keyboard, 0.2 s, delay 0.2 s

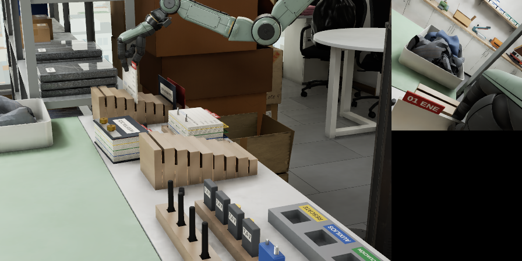R -235 389 1922, -12 99 -3, -99 -12 -11, 0, tips 19 48 148, 22 65 150, 8 53 80, -13 49 72. Base. Camera 583, 0 31 95, 100 1 0

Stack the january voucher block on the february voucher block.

> d1 r2 thumb 1 0 1 middle 0 1 -1 ring 0 1 -2
